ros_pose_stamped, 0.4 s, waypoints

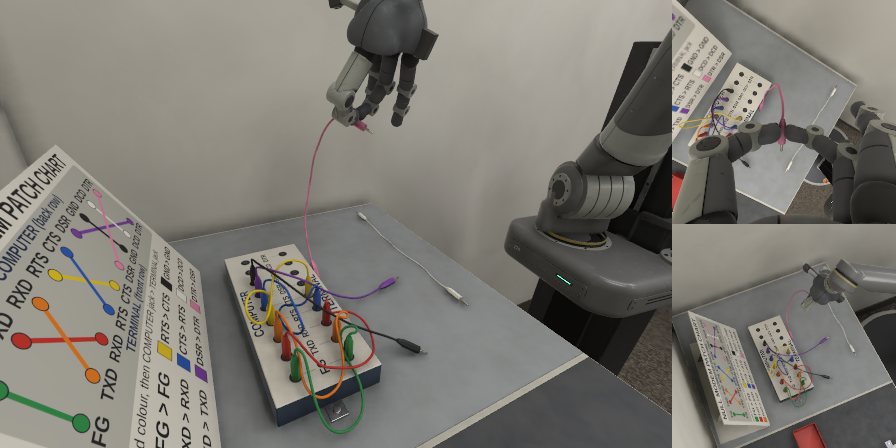R 578 -32 1117, 19 -35 -92, -80 -60 7, 3, tips 0 -16 159, 30 96 176, 0 11 161, -30 96 176. Base. Camera 766 480 1213, -26 -85 -46, -96 29 1
pose: {position: {x: 0.5783, y: -0.0317, z: 1.1169}, orientation: {x: 0.878, y: -0.434, z: 0.164, w: 0.118}}
gripper: {position: 0.0032}
thumb: {thumb_x: 0.0000, thumb_y: -0.0160, thumb_z: 0.1587}
index: {index_x: 0.0303, index_y: 0.0955, index_z: 0.1757}
middle: {middle_x: 0.0000, middle_y: 0.0106, middle_z: 0.1606}
ring: {ring_x: -0.0303, ring_y: 0.0958, ring_z: 0.1757}
base: {forward: 0.0000, left: 0.0000, turn_left: 0.000}

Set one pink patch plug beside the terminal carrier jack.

pose: {position: {x: 0.6177, y: -0.0088, z: 1.0417}, orientation: {x: 0.825, y: -0.420, z: 0.325, w: 0.194}}
gripper: {position: 0.0000}
thumb: {thumb_x: 0.0000, thumb_y: -0.0036, thumb_z: 0.1511}
index: {index_x: 0.0303, index_y: 0.0948, index_z: 0.1761}
middle: {middle_x: 0.0000, middle_y: -0.0080, middle_z: 0.1491}
ring: {ring_x: -0.0303, ring_y: 0.0950, ring_z: 0.1760}
base: {forward: -0.0001, left: 0.0000, turn_left: 0.000}
